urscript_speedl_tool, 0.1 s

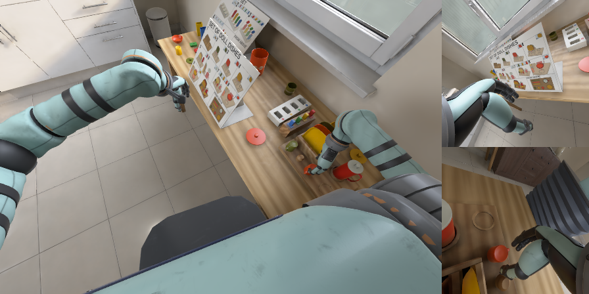R 381 555 220, 11 97 22, -48 25 -84, 41, tips 13 13 104, 18 66 105, 3 67 105. L -111 403 377, 5 100 1, -24 2 -97, 50, tips 13 -8 105, 18 -71 106, 3 -71 105. Base. Camera 648, 3 89 46, 100 -4 0

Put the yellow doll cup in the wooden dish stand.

speedl(in_tool([-0.039, 0.003, -0.013, 0.21, 0.28, 0.96]), a=5) # right
rq_move(124) # right
set_thumb([0.000, 0.000, 0.000]) # right
set_index([0.000, 0.000, 0.000]) # right
set_middle([0.000, 0.000, 0.000]) # right
speedl(in_tool([0.000, 0.000, 0.000, 0.00, 0.00, 0.00]), a=5) # left
rq_move(98) # left
set_thumb([0.000, 0.000, 0.000]) # left
set_index([0.000, 0.000, 0.000]) # left
set_middle([0.000, 0.000, 0.000]) # left
set_base([0.000, 0.000, 0.00])
